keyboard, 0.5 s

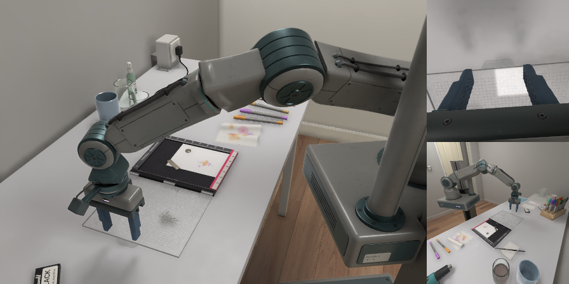R -201 613 562, 1 100 1, -93 0 38, 62. Camera 1428, 0 57 82, 100 0 0

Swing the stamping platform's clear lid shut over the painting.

> a1 f32 s2
